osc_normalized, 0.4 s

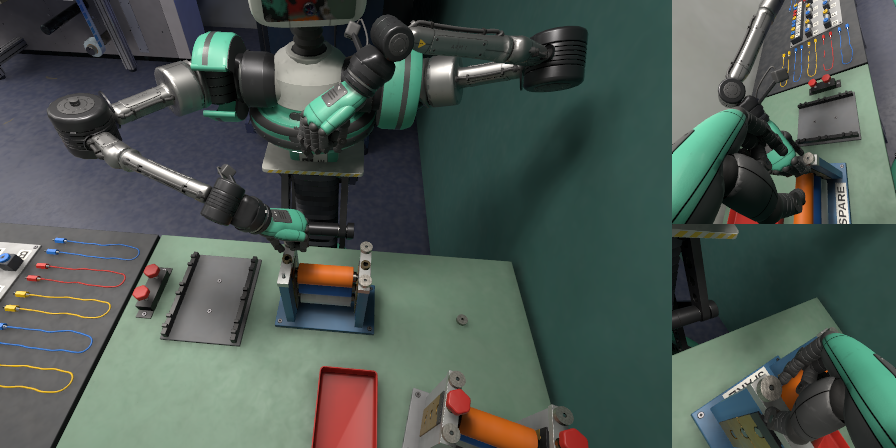R 344 -17 230, 0 -1 -100, -42 91 -1, 16, tips 15 25 125, 15 68 126, 6 43 74, -10 40 66, -21 39 60. L 258 51 426, 0 -1 -100, -43 90 -1, 25, tips 15 -19 124, 15 -75 126, 6 -43 74, -9 -40 66, -22 -39 59. Base. Camera 775 98 849, -62 -3 -78, -6 100 1

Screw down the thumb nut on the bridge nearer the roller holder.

[-0.071, -0.028, -0.003, 0.000, 0.000, 0.000, 0.64, 0.000, 0.000, 0.000, 0.000, 0.000, 0.000, 0.000, 0.000, 0.000, 0.000, 0.000, 0.000, 0.000, 0.000, 0.000, 0.000, 0.000, 0.000, 0.000, 0.000, 0.000, 0.49, 0.000, 0.000, 0.000, 0.000, 0.000, 0.000, 0.000, 0.000, 0.000, 0.000, 0.000, 0.000, 0.000, 0.000, 0.000, 0.000, 0.000, 0.000]
